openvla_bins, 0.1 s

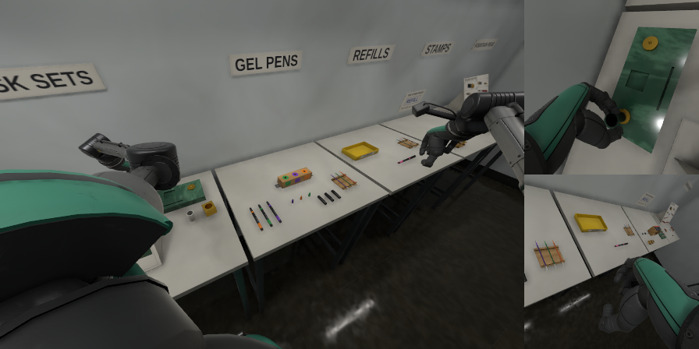R 491 -43 538, 2 78 62, 50 -55 67, 26, tips 16 19 107, 16 76 108, 6 43 75, -10 40 66, -22 39 60. L -498 62 707, -5 95 32, -17 31 -94, 22, tips 16 -27 124, 24 -60 125, 6 -68 125, -9 -41 57, -22 -40 52. Base. Head 35 38. Camera 580, -2 -78 -63

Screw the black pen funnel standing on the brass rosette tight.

128 128 128 128 128 128 71 128 128 128 128 128 128 128 128 128 128 128 128 128 128 128 128 128 128 128 128 128 94 128 127 128 127 126 128 128 128 128 128 128 132 128 129 131 128 128 128 128 128
